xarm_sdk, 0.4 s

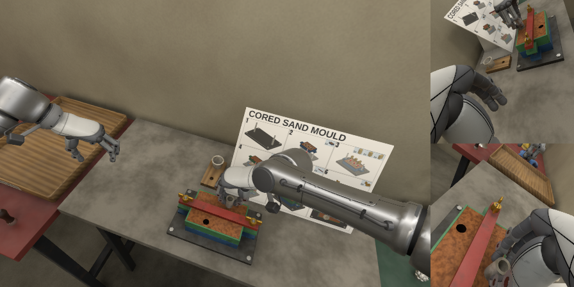R 545 -193 105, 0 0 -100, 10 99 0, 15, tips 16 35 134, 26 66 135, 6 66 135, -11 46 60. L 502 203 166, 0 0 -100, -51 86 0, 70, tips 12 -8 134, 25 -94 135, 7 -94 135, -11 -43 71. Base. Camera 198 -219 707, 66 17 -73, 32 -94 7
right.set_servo_cartesian([544.9, -192.7, 105.0, -179.8, -0.2, 174.1])
right.set_gripper_position(124)
right.move_thumb(16.0, 34.7, 134.0)
right.move_index(26.2, 66.4, 135.2)
right.move_middle(6.2, 65.8, 134.5)
right.move_ring(-10.9, 46.3, 60.1)
left.set_servo_cartesian([501.9, 202.8, 165.8, -179.9, -0.2, -149.6])
left.set_gripper_position(570)
left.move_thumb(11.6, -7.9, 133.9)
left.move_index(25.4, -93.5, 135.1)
left.move_middle(7.1, -93.8, 135.4)
left.move_ring(-10.8, -43.5, 71.4)
base.move(0.0, 0.0, 0.0)

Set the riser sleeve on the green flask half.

right.set_servo_cartesian([544.8, -192.6, 106.1, -179.8, -0.2, 174.1])
right.set_gripper_position(133)
right.move_thumb(15.9, 34.6, 133.1)
right.move_index(26.2, 67.3, 135.2)
right.move_middle(6.2, 66.8, 134.5)
right.move_ring(-10.9, 46.1, 59.9)
left.set_servo_cartesian([501.9, 203.0, 165.8, -179.8, -0.2, -149.6])
left.set_gripper_position(571)
left.move_thumb(11.2, -8.0, 133.8)
left.move_index(25.3, -93.7, 134.9)
left.move_middle(7.0, -93.6, 135.4)
left.move_ring(-10.8, -43.5, 71.6)
base.move(0.0, 0.1, 0.0)
